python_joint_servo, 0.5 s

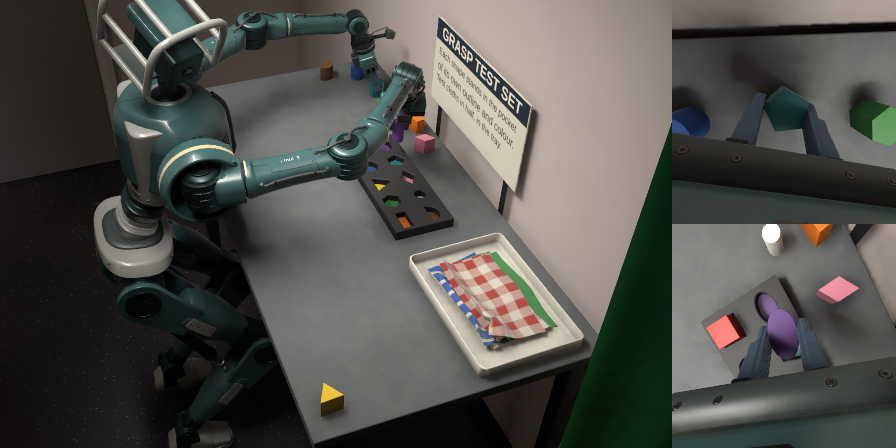R joints 94 8 -84 54 100 -77 -28, 605 24 114, 11 39 -92, 96 -29 -1, 28. L joints 93 35 -100 42 101 -68 -9, 677 356 37, 29 -9 -95, -26 -97 1, 40. Torso joints 268. Base. Camera -117 -1516 1247, 25 71 -66, 94 -33 0
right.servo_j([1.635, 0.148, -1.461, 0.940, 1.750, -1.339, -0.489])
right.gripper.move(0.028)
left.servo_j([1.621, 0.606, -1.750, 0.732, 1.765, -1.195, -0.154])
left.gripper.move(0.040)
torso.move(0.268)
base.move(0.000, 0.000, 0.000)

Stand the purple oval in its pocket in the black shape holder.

right.servo_j([1.584, 0.003, -1.419, 0.764, 1.777, -1.401, -0.819])
right.gripper.move(0.000)
left.gripper.move(0.030)
